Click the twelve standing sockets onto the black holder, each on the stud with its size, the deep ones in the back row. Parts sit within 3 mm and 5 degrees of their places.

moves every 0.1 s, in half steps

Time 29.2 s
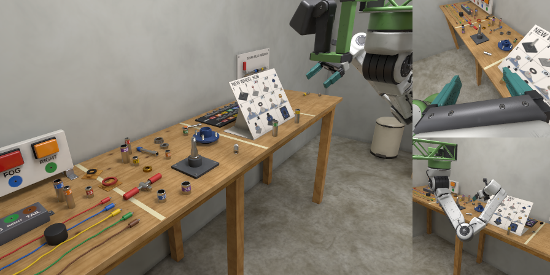C523 R612569545421557477460482590094e698597520

hold
R500496500
R500484500e500484500
R500468500e498470499
R500456500e500456500
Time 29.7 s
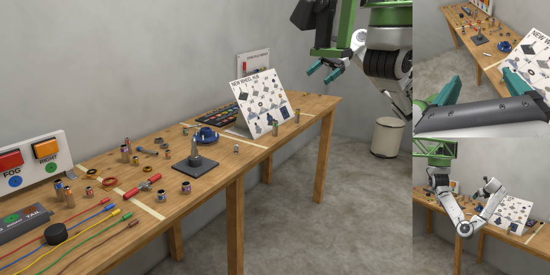C523 R612566545421557477460482590094e698593520

R500448500e502450504
R501444498e502446507
R501450498e500452503
R500456500e500458500
R500460500e500460497
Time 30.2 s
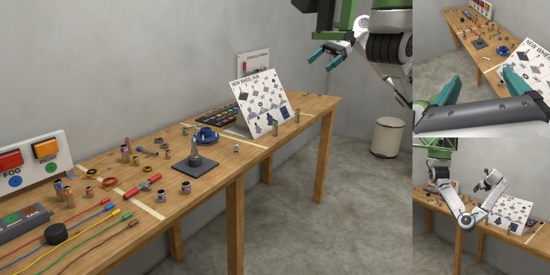C523 R612552545421557477460482590094e698580521

R500458500e501458498
R500458500e500458500
R500458500e500458500
R500460500e498460499
R500466500e496464495
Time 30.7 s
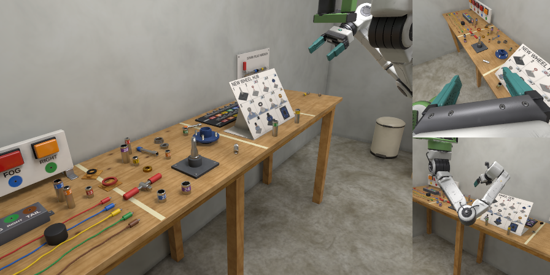C523 R612541545421557477460482590094e698569521

R500478500e496476492
hold
hold
hold
hold
hold
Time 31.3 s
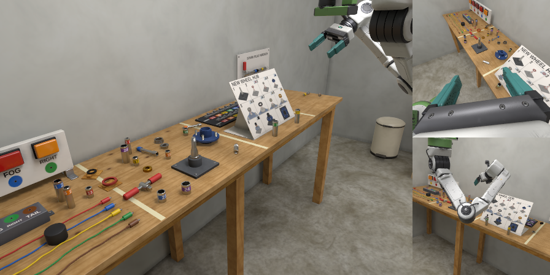C523 R612539545421557477460482590094e698567520

hold
R497500500
R493506502497504498500
R485512506493506492500
R478520509490510487500
R470528513486514482500
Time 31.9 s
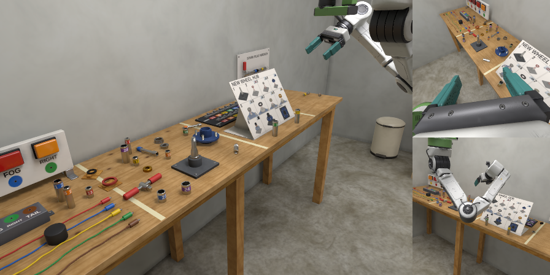C523 R608543547424561477464490593094e697566521

R464536515484520481500
R457544518482524477500
R454552518482528474500e494476531
R453560520483530470500e495470536
R452568521483534470500e490470537
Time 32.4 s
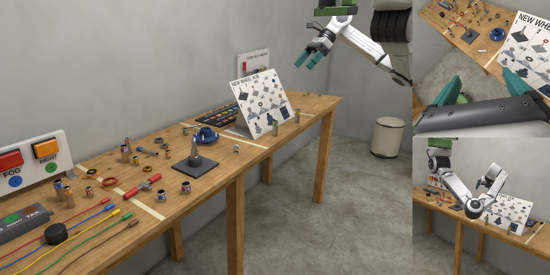C523 R598554551434573482484509598094e695560529

R450574520486538469500e484470541
R453578520490542470500e482468541
R456580519493544470500e480466543
R460582520496544472500e475464544
R466582519501546476500e473464542
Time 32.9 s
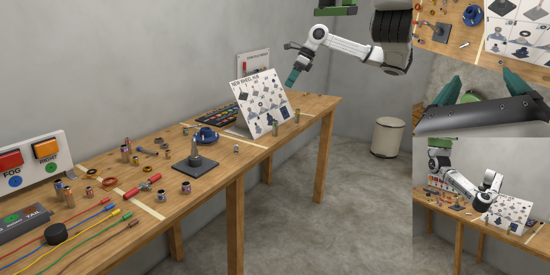C523 R585578557454589498528517594094e690552540

R470580520506546479500e472462541
R474576521508544483500e469458542
R478572523511542488500e466460539
R482566524513538492500e465462536
R486560522515536496500e465462534
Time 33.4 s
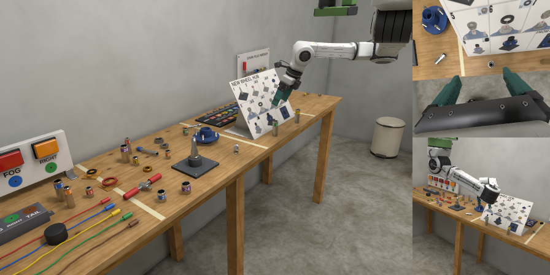C523 R579597563468592521563504578094e681542550

R488554523516532499500e464464531
R489546522515528504500e464466528
R492540521515524506500e466466525
R493534520514520508500e469470522
R492526517511516508500e468472519
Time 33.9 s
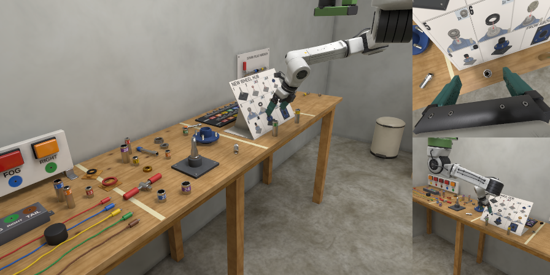C523 R576608568471587540579498562094e672533558

R494522515508514509500e472474517
R498518513508510509500e478474513
R497514510507508508500e480482510
R497510508505506506500e485490506
R496506505e488490506
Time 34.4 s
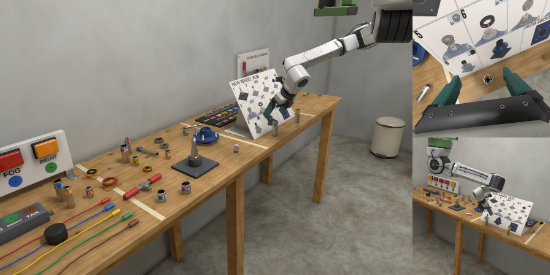C523 R575613571469582547583500555094e666528561

R499502504502502501500e492492504
hold
hold
hold
R504520508500492500460
R506542515502486501460
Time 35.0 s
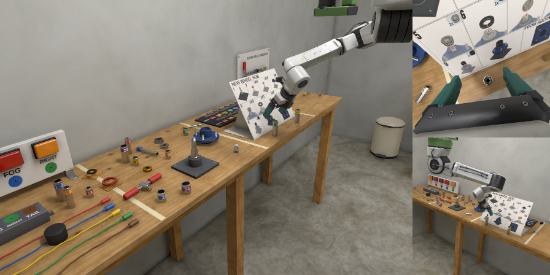C523 R575614572468582547583500556094e666527561

R507558518502482501460
R503558512500482500460e500516497
R502548507500488500460e496512499
R502534501500494500467
R501518498
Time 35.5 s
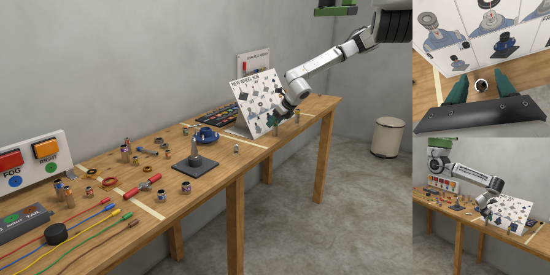C523 R576627575462582543575500566055e666532560

hold
hold
R500498500500500500460
hold
hold
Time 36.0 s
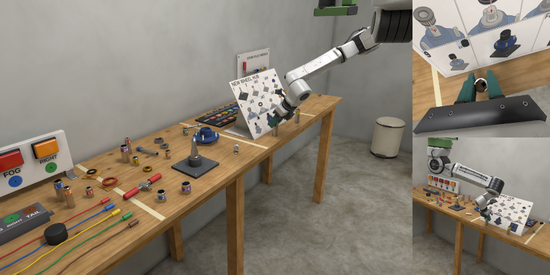C523 R576628575462582543575500566025e666532560

hold
hold
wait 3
R500472500
R500440500
R506410505e514428508
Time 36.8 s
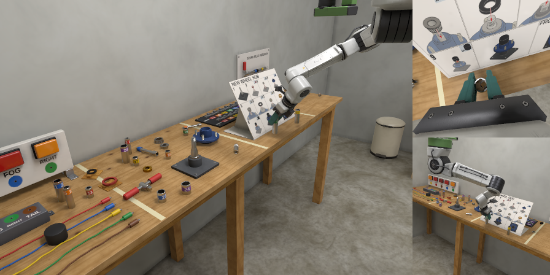C523 R576622575462582543575500566025e667529560

R513394512e519410504
R522390524e527394500
R530394533e530392490
R542402544e534394481
R546406549e539394472
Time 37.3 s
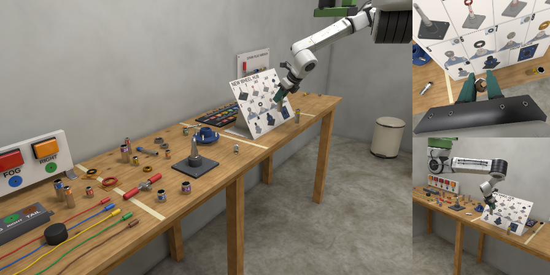C523 R582596582462582543575500566025e674502559

R549408554e534394465
R549412554e540418460
R551408556e551442456
R551410556e561472456
R549410555e564498458
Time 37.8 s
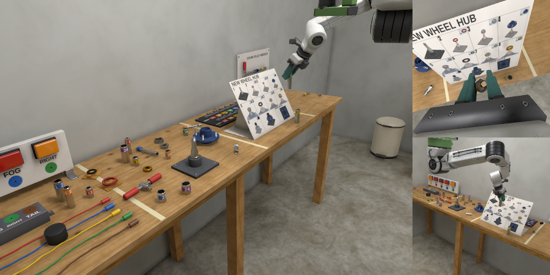C523 R595572596462582543575500566025e686483549

R550412553e559510462
R550412553e546502465
R547416551
R537432540
R527454528
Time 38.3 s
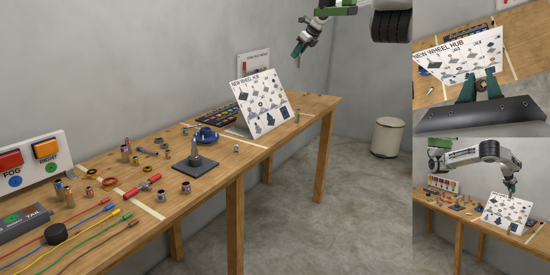C523 R607551609462582543575500566025e697483540

R512476514
R504492505
hold
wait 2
B501500500
B504501501
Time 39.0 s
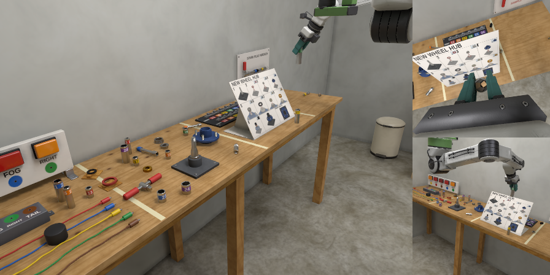C523 R609548611462582543575500566025e698483540

B508502503
B512503505
B516504506
B520504507
B523505508
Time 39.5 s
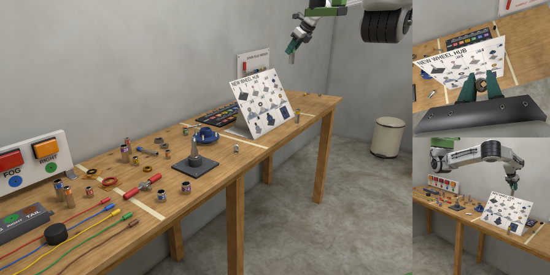C523 R599548614461582542574500567025e690483544

B527506509
B530507510
B533508512
B535508513
B537508513
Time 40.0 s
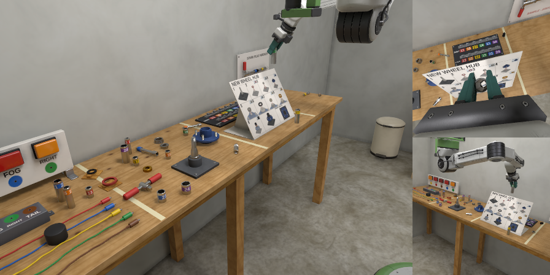C523 R577548620459582541571500570025e670483555

B538509513
B539510514
B540510515
B541509515
B541509514
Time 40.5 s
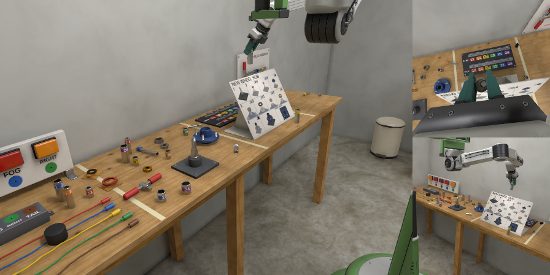C523 R548548627457582539567500574025e645483567

B540509514
B539509514
B537509513
B535508512
B533508512
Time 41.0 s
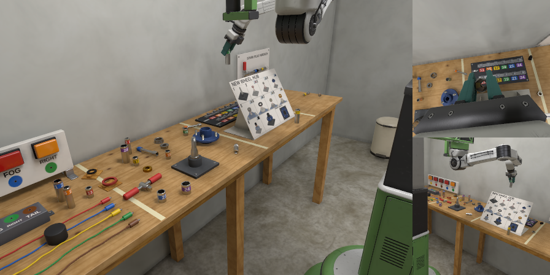C523 R523548632456582537564500577025e620483577

B531507511
B528506510
B524505508
B520505507
B517504506
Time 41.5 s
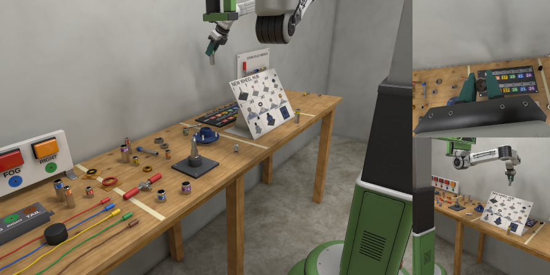C523 R501548635454582535560500580025e602483583

B513503505
B509502503
B505501502
hold
hold
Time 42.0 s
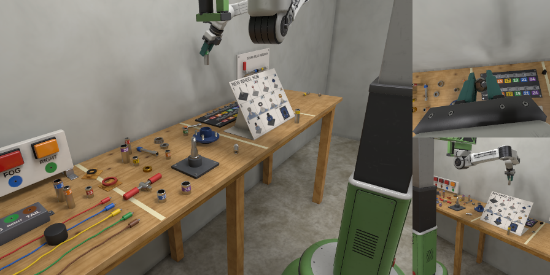C523 R494548636454582534560500580025e597483585

hold
hold
R505484509500504500500
R513476521500510500500
R526510539500518500500
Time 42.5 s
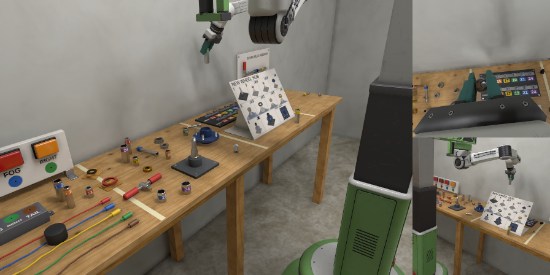C523 R496545638455582536562500578025e597482584

R534558555500522500500
R539586564500524500500
R539588564500524500500
R538588562500524500500
R540590561500524500500
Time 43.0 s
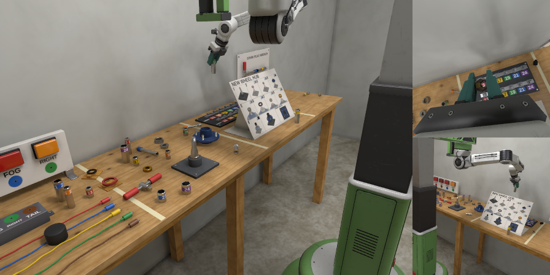C523 R505565653463582544577501564025e595491588

R540588561502524499500
R541588562502524499500
R539588564500524500500
R541588562500524500500
R540588561502524499500
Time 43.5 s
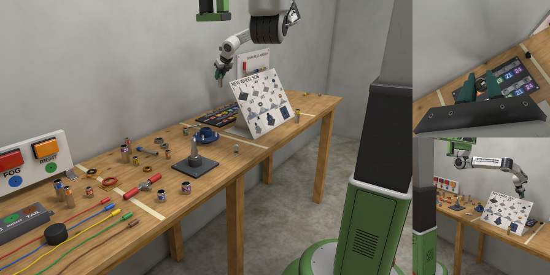C523 R514586668472582550588500548025e590506593

R538588559502524499500
R534588555500522500500
R529588546500520500500
R518574527
R506554510
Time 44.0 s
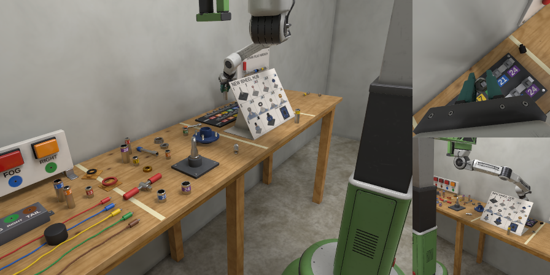C523 R523611682483582554595500530025e581523595

R503528503
hold
hold
hold
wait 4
R500510497
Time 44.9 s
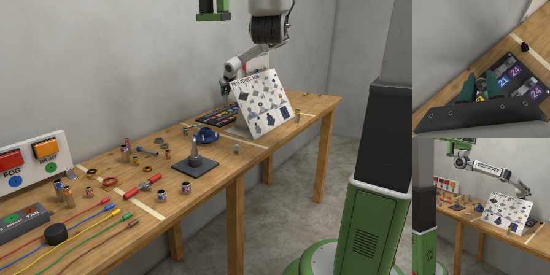C523 R524615683483582554595500530025e580526595

R499520496
R499526496
R499522498
R503520500
R502518499
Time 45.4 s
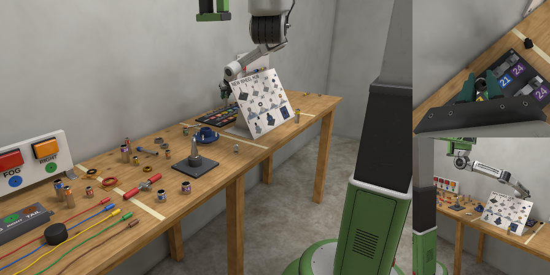C523 R523621682483582554595500530025e578530595

R502518499
R502524499
R502526499
R502530499
R502530499
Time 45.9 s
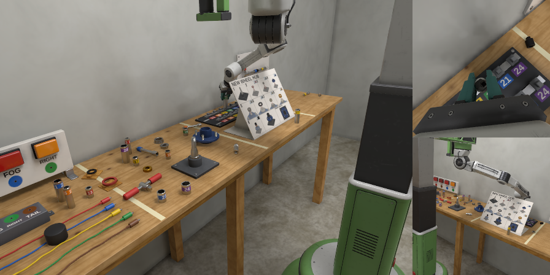C523 R523622682482582555595501530025e578532595

hold
hold
R502512499499502498510
R502502499499502498509
hold
